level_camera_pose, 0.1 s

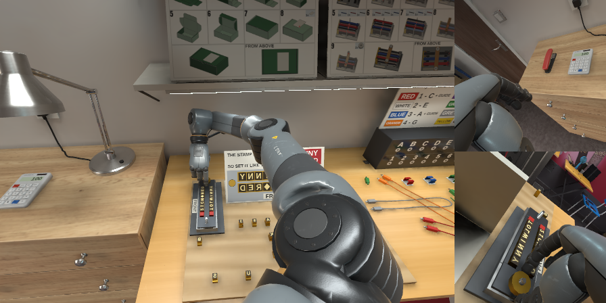R -85 555 554, -1 100 0, -2 0 -100, 14, tips 16 25 124, 25 67 125, 6 45 63, -14 43 56. L -534 190 79, 0 100 0, 78 0 -63, 96, tips 17 13 122, 29 -106 123, 6 -107 125, -18 -107 121. Base. Head -51 38. Camera 1493, 0 61 79, 100 0 0
R479639388499600500498500400014t500500500i500500500m500500500r500500500 L367548270500600500578500437096t500500500i500500500m500500500r500500500 B500500500 E500500

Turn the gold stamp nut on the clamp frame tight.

R479638388500600500545500411021t500495500i500505500m500499503r500499504 L366548270 E501500
